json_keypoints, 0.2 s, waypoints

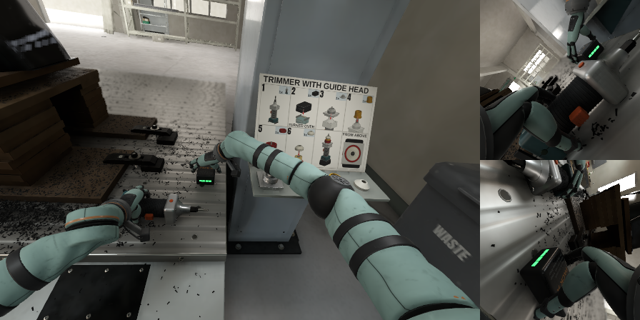R 763 -184 32, 40 -14 -91, 34 94 0, 81, tips 13 -9 103, 18 88 104, 3 88 105. L 653 33 26, 33 -9 -94, -88 32 -34, 66, tips 13 0 105, 18 -78 105, 3 -79 105. Base. Head -24 20. Camera 242 -38 486, 71 -38 -59, -39 -91 12
{"right": {"points": [715.6, -167.4, 141.1, 746.6, -231.6, 32.3, 780.3, -136.8, 32.5], "thumb": [12.8, -9.2, 103.4], "index": [17.7, 87.7, 104.4], "middle": [3.4, 88.4, 105.2]}, "left": {"points": [613.6, 43.3, 138.5, 615.4, 46.4, 11.1, 691.5, 19.0, 40.5], "thumb": [12.6, 0.0, 104.5], "index": [17.8, -78.5, 105.5], "middle": [3.3, -78.8, 105.2]}, "base": [0.0, 0.0, 0.000], "head": [-0.419, 0.349]}

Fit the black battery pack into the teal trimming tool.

{"right": {"points": [715.6, -167.8, 141.6, 748.9, -226.2, 32.7, 778.2, -142.0, 33.0], "thumb": [12.8, -0.2, 104.4], "index": [17.7, 79.7, 105.4], "middle": [3.4, 83.4, 105.2]}, "left": {"points": [613.4, 42.9, 137.9, 619.6, 45.1, 12.1, 687.3, 20.5, 38.3], "thumb": [12.6, -5.5, 104.3], "index": [17.8, -74.5, 105.5], "middle": [3.3, -73.8, 105.2]}, "base": [0.2, -0.1, 0.000]}
